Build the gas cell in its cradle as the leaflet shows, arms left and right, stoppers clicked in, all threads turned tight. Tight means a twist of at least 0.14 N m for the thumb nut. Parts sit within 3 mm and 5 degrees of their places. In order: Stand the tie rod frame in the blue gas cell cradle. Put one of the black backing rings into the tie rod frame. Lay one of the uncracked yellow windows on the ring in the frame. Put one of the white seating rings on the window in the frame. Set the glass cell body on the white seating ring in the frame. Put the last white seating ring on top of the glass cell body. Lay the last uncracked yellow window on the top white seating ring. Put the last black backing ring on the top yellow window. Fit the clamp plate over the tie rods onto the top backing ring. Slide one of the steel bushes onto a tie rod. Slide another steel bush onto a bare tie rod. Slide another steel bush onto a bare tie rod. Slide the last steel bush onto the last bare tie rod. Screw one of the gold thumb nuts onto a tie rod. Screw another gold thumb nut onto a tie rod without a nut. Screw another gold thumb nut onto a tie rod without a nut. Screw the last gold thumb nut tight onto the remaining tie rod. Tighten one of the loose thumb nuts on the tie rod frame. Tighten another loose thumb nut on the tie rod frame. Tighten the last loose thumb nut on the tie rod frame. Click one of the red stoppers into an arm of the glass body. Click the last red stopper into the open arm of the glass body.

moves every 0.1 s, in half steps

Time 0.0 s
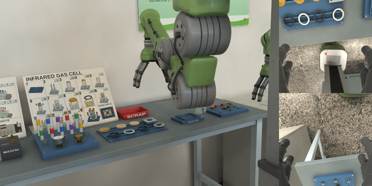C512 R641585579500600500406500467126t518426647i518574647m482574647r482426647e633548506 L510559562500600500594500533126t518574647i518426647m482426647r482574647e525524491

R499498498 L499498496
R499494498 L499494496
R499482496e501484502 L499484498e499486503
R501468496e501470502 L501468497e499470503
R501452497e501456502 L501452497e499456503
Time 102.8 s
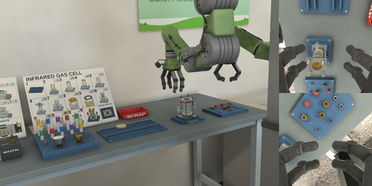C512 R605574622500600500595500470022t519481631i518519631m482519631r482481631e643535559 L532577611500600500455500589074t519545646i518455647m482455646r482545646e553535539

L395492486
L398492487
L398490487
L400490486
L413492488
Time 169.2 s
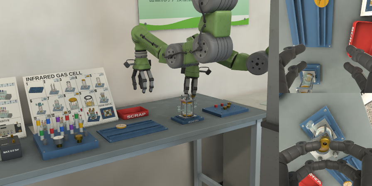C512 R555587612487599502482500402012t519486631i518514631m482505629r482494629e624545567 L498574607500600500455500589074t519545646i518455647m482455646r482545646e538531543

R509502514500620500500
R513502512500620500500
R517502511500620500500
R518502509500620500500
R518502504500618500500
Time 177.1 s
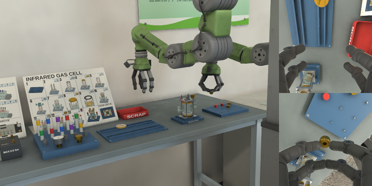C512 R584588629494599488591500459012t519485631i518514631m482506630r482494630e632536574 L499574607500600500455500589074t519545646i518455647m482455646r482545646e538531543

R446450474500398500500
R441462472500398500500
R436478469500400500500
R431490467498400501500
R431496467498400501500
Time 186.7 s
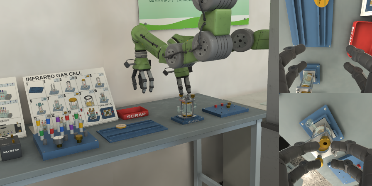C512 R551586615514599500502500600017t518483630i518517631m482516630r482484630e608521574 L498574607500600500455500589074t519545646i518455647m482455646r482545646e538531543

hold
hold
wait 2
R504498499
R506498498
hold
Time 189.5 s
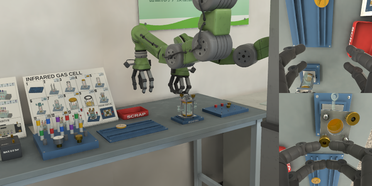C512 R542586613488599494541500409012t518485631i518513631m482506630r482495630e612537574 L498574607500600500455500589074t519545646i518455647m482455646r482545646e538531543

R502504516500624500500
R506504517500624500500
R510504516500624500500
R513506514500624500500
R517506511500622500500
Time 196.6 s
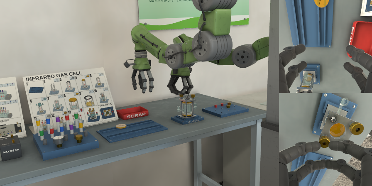C512 R543586612490599491566500425013t518485631i518513631m482505630r482494630e612539575 L498574607500600500455500589074t519545646i518455647m482455646r482545646e538531543

R497502516500624500500
R502504516500624500500
R506504517500624500500
R510504516500624500500
R513504514500624500500
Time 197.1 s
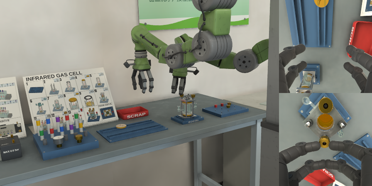C512 R542586617487599504463499407013t518485631i518513631m482505630r482494630e613544573 L498574607500600500455500589074t519545646i518455647m482455646r482545646e538531543

R517504511500624500500
R520504508500624500500
R523504505502624499500
R524504502499624498500
R525502500499624498500
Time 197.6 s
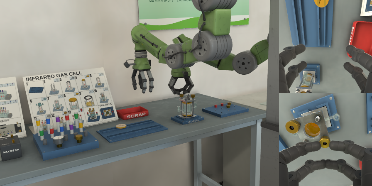C512 R546586620498599513400499492013t518485631i518514631m482505630r482494630e611545572 L498574607500600500455500589074t519545646i518455647m482455646r482545646e538531543

R524502496499624498500
R521502493502622499500
R519502489502622499500
R516502484499622498500
R513500483499622498500
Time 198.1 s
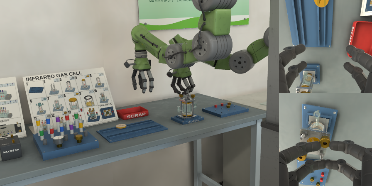C512 R550587618511599507447500585013t518485631i518514631m482505630r482494630e607544574 L498574607500600500455500589074t519545646i518455647m482455646r482545646e538531543

R509500482500616500500
R506500487500574500500
R504500494500530500500
hold
hold
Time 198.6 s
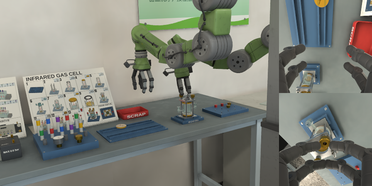C512 R551587615514599500501500600013t518485631i518514631m482505630r482494630e606543575 L498574607500600500455500589074t519545646i518455647m482455646r482545646e538531543

R504498499t500507496i500489495m500492495r500508495
R504498501500490500500t500502499i500496499m500497499r500503499
R503498508500448500500t500499500i500501500m500501500r500499500
R502498512500404500500t500498500
R498498513500380500500t500498500i500503500m500502500r500498500
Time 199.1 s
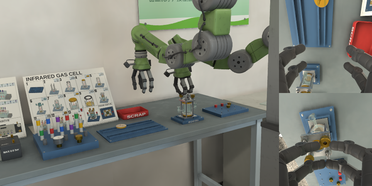C512 R551587617512599506457500590015t518484631i518515631m482507630r482492630e607544575 L498574607500600500455500589074t519545646i518455647m482455646r482545646e538531543

R494498513500376500500t500497500i500504500m500503500r500497500
R489498510500374500500t500497500i500504500m500504500r500496500
R486496507501374502500t500499500m500506500r500494500
R485498505501376502500t500501500i500500499m500507500r500494500
R485498501500376500500i500498499
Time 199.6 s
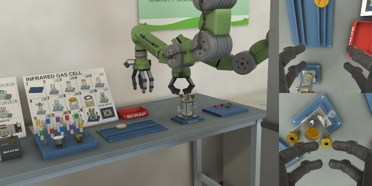C512 R546587620500599513400500501020t518482631i518519631m482514630r482486630e610545573 L498574607500600500455500589074t519545646i518455647m482455646r482545646e538531543

R486500496500376500500r500497500e512494498 Le499502503
R487498492501376502500t500501499i500498500
R490498489501376502500
R491498486500376500500
R493498486500376500500
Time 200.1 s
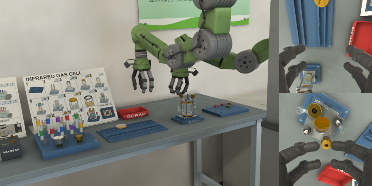C512 R542587617488599506455500411017t518483630i518517631m482516630r482484630e613544572 L498574607500600500455500589074t519545646i518455647m482455646r482545646e538531543

R496500482500376500500
R502498480501374502500
R506498481500374500500
R509498482500376500500
R512498485500376500500
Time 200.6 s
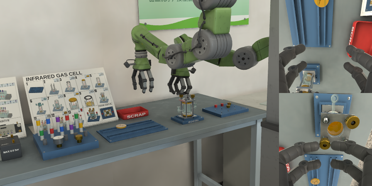C512 R543587612490599492560500420017t518483630i518516631m482516630r482484630e612540574 L498574607500600500455500589074t519545646i518455647m482455646r482545646e538531543

R514500487500376500500
R518498490500374500500
R519498493500374500500
R520498497500376500500
R519498500500376500500
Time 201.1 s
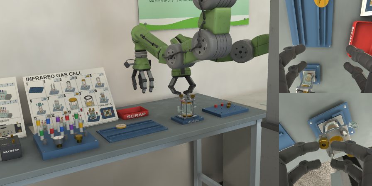C512 R547587611503599487598499519017t518483630i518516631m482516630r482484630e610533576 L498574607500600500455500589074t519545646i518455647m482455646r482545646e538531543

R520498503500374500500
R518498509500374500500
R517500511500374500500
R513500512500374500500
R509500514500384500500
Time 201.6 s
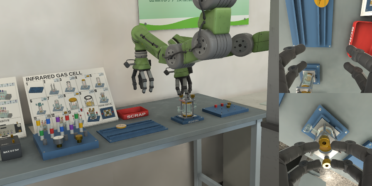C512 R551587614513599497526500597017t518483630i518516631m482516630r482484630e608526575 L498574607500600500455500589074t519545646i518455647m482455646r482545646e538531543

R503498509500426500500
R503498503500470500500
hold
hold
R502498499500502500500t500503500i500497500m500498500r500502500
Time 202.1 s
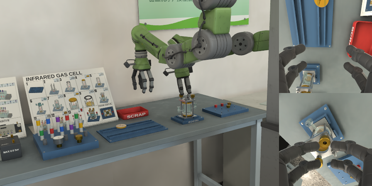C512 R551587615514599500504500600017t518483630i518516631m482516630r482484630e608525574 L498574607500600500455500589074t519545646i518455647m482455646r482545646e538531543

R502498499500504500500t500505500i500495500m500495500r500505500
R504500499500504500500i500495500
R504500499500506500500t500499500i500499500m500495500r500505500
R503500497500510500500i500500499m500495500r500505500
R503500497500522500500m500495500r500505500
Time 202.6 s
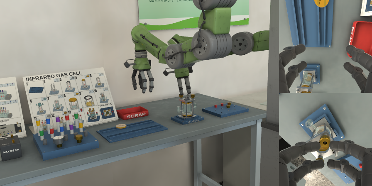C512 R551587615514599499510500599014t518485631i518514631m482509630r482491630e608525574 L498574607500600500455500589074t519545646i518455647m482455646r482545646e538531543

R501500491500558500500m500495500r500505500
R497498486500598500500t500501500m500498500r500502500e498504507 Le499502503
R494498483500618500500t500505499i500494498m500496498r500504498
R491500486500622500500t500508496i500490495m500492494r500508494
R488500489500622500500t500510495i500487493m500489492r500511492
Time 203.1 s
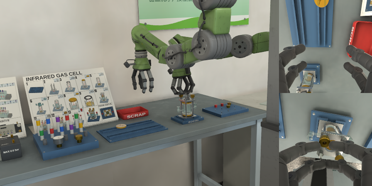C512 R549587611508599489584500554013t518485631i518514630m482506629r482494629e608528576 L498574607500600500455499589074t519545646i518455647m482455646r482545646e538532543

R487500494500624500500
R487500498500624500500i500486493m500489494r500511494
R488502502500624500500
R489502506500624500500t501510494
R490502508500624500500
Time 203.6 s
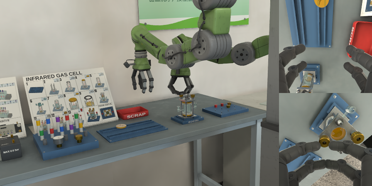C512 R544586611493599488586500449013t518485631i518513631m482506630r482494630e611536575 L498574607500600500455500589074t519545646i518455647m482455646r482545646e538532543

R493504511500622500500
R495504517500622500500
R500504517500624500500
R502504516500624500500
R506506517500624500500
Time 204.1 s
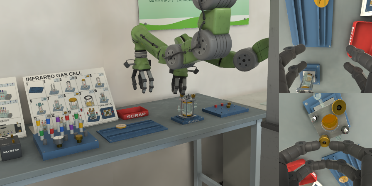C512 R541586616486599501494500400013t519485631i518513631m482506630r482494630e613542573 L498574607500600500455500589074t519545646i518455647m482455646r482545646e538532543

R510506516500624500500
R515506512500622500500
R519504510500622500500
R522506507500624500500
R523506505500624500500
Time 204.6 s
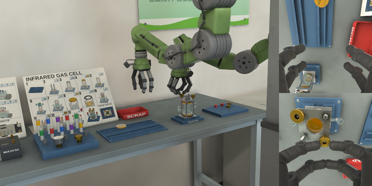C512 R544586619494599512408499460013t519485631i518514631m482506630r482494630e612544572 L498574607500600500455500589074t519545646i518455647m482455646r482545646e538532543

R524504502500622500500
R525504500499622498500
R524504496499624498500
R522504490499624498500
R519504487502622499500
